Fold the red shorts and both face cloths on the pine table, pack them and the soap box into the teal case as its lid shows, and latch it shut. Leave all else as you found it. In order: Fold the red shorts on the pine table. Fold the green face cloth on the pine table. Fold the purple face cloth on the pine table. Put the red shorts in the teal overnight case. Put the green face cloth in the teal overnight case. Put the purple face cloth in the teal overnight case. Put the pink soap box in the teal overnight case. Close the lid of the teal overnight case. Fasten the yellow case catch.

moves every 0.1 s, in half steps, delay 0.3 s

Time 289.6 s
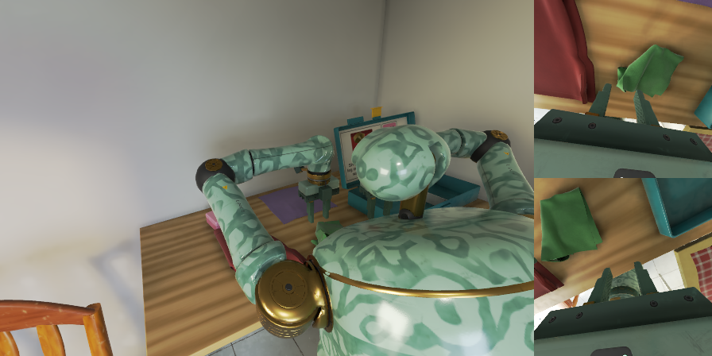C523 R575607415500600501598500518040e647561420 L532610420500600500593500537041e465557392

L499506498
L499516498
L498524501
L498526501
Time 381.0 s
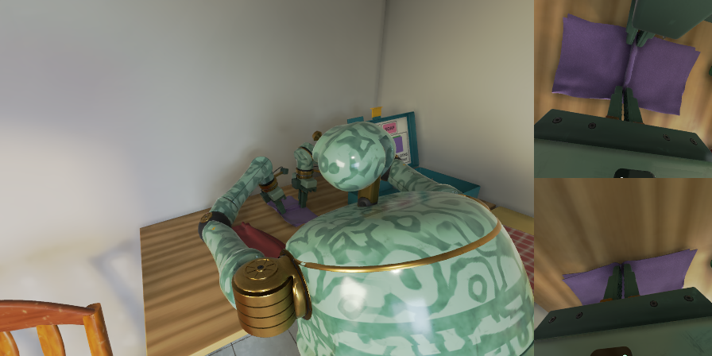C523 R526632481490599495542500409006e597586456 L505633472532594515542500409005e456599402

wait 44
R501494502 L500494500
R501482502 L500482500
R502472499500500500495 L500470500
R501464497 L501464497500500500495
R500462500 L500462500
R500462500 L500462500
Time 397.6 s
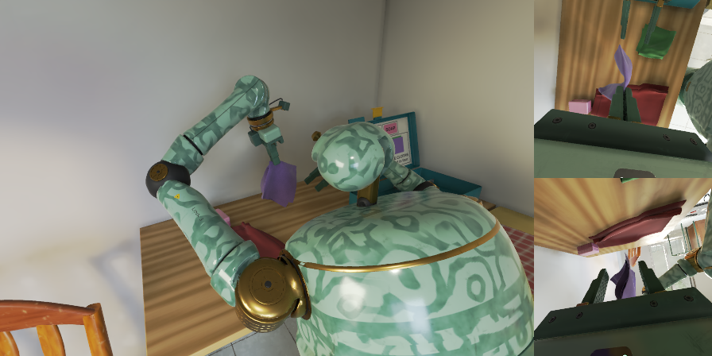C523 R530592446421549464541501409053e628610449 L501565432522594525541514410003e442552381

Re516480500
hold
hold
hold
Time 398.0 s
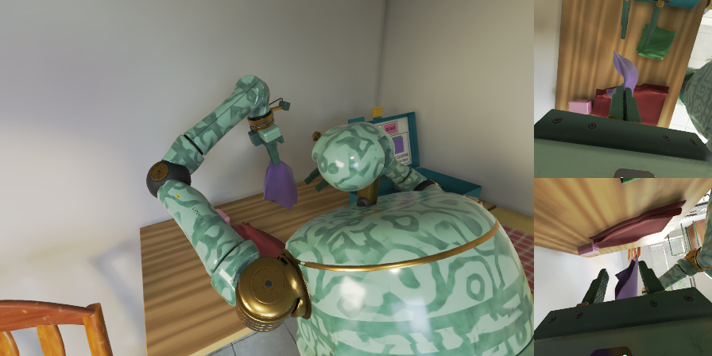C523 R530592446421549464541501409053e629609450 L501565433522594524541514410003e442551381

hold
hold
hold
hold
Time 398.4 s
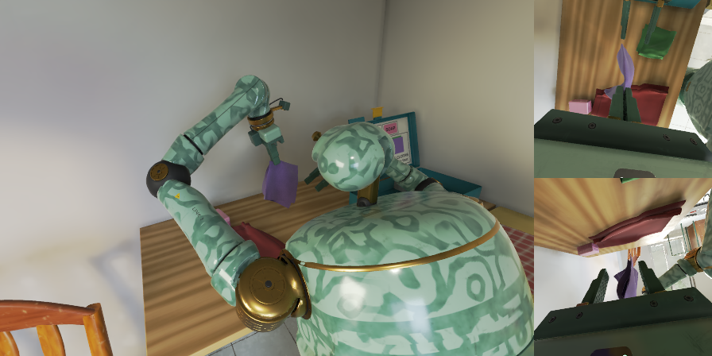C523 R530592446421549464541501409053e630607450 L501565432522594524541514410003e442551381

hold
hold
hold
hold
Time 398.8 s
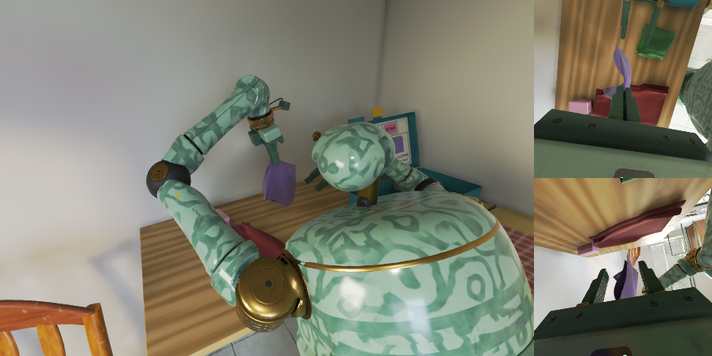C523 R530592446421549464541501409053e630607450 L501565432522594525541514410003e442551381

hold
hold
hold
hold
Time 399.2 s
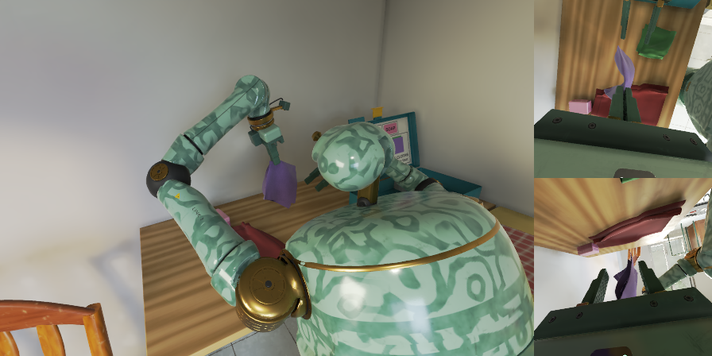C523 R530592446421549464541501409053e630607450 L501565432522594524541514410003e442551381

hold
hold
hold
hold
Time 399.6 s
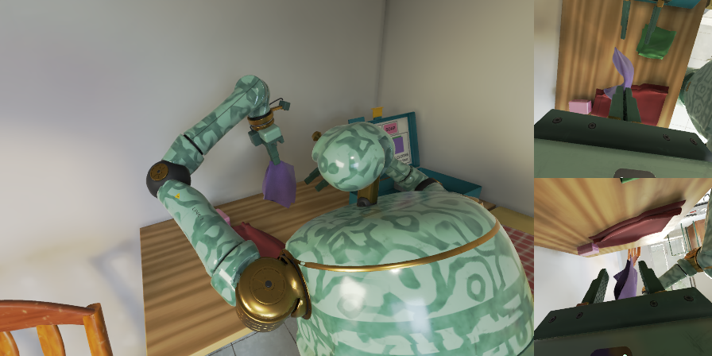C523 R530592446421549464541501409053e630607450 L501565432522594524541514410003e442551381

hold
hold
hold
hold
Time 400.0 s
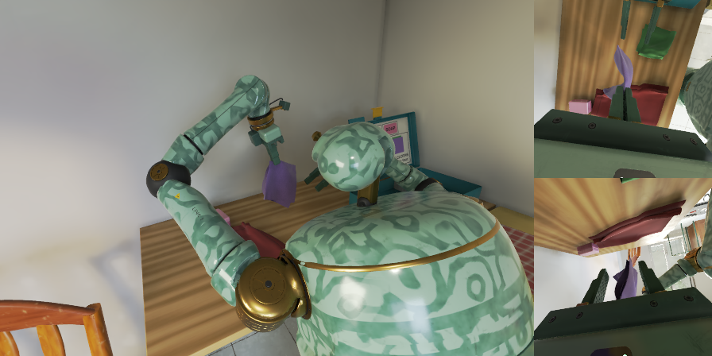C523 R530592446421549464541501409053e630607450 L501565432522594524541514410003e442551381

hold
hold
hold
hold
hold
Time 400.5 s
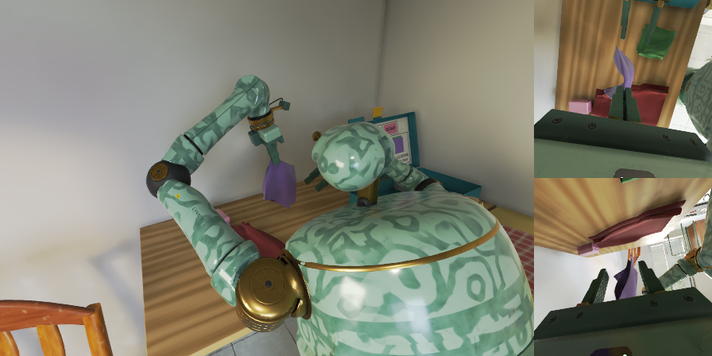C523 R530592446421549464541501409053e630607450 L501565432522594524541514410003e442551381

hold
Re509488499
Re523464500
Re531448497
Re530446496
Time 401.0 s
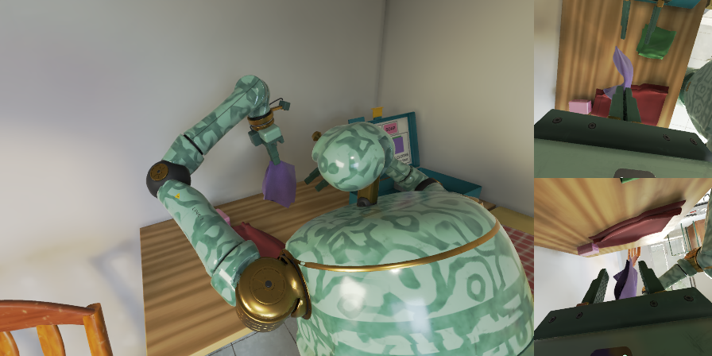C523 R530592446421549464541501409053e630607450 L501565432522594524541514410003e442551381

Re527446495
R502500499e524446493
Re521446492
Re518450491
